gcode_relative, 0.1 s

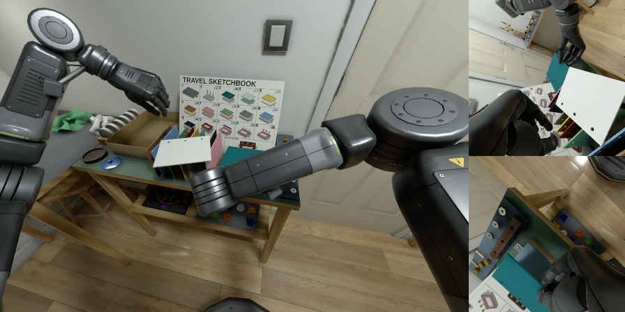R 500 0 900, 98 -16 -15, -17 -13 -98, 0, tips 15 39 124, 21 53 126, 5 51 124, -12 48 122, -28 50 109. L 582 257 1040, 42 -6 -91, 14 99 0, 1, tips 15 -35 125, 16 -58 126, 7 -44 74, -10 -41 66, -22 -39 60. Base. Head 4 33. Camera 173 8 1259, 73 6 -68, 7 -100 -1

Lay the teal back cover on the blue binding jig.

T1 G91 G1 X0.1 Y0.2 Z-3.2
T2 G91 G1 X0.0 Y0.0 Z0.0 A0.0 B0.0 C0.0 S1.2
